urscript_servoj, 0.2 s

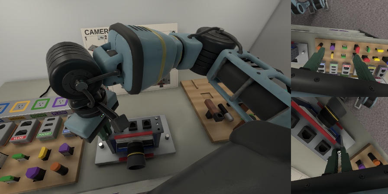R joints 123 16 -83 112 -84 97 -124, 396 -10 146, 0 0 -100, -65 76 0, 9. L joints 154 62 -93 125 -61 103 -139, 367 271 270, 0 0 -100, 42 91 0, 70. Torso joints 365. Base. Head -27 47. Camera 200 -36 467, 61 -31 -73, -45 -89 0
servoj([2.1443, 0.2821, -1.4417, 1.9491, -1.4704, 1.6843, -2.1721]) # right
rq_move(235) # right
servoj([2.6948, 1.0821, -1.6281, 2.1866, -1.0609, 1.7891, -2.4262]) # left
rq_move(93) # left
set_torso([0.365])
set_base([0.000, 0.000, 0.0000])
set_head([-0.4650, 0.8123])

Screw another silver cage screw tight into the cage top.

servoj([2.1532, 0.2837, -1.4501, 1.9504, -1.4657, 1.6743, -1.6752]) # right
rq_move(255) # right
set_base([0.000, 0.000, -0.0001])
